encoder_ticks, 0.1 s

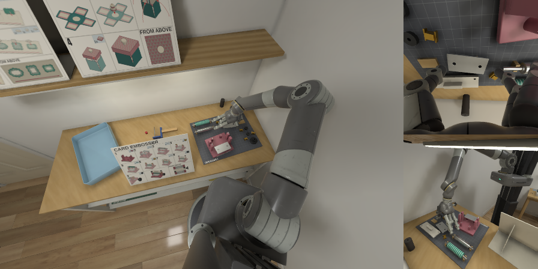R joints 9 69 35 92 -78 33 -65, 656 197 60, 19 12 -98, -54 84 0, 111, tips 0 -68 176, 30 125 157, 0 66 178, -30 124 157. Torso joints 926. Base. Head 20 61. Camera 2 179 977, 46 17 -87, 35 -94 0
2153,2831,2449,3098,1159,2419,1311,111,0,-68,176,30,125,157,0,66,178,-30,124,157,926,0,0,2048,2278,2738

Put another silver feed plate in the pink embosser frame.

2151,2819,2406,3133,1094,2309,1439,112,0,-68,176,30,124,157,0,66,178,-30,124,157,926,0,0,2048,2278,2738
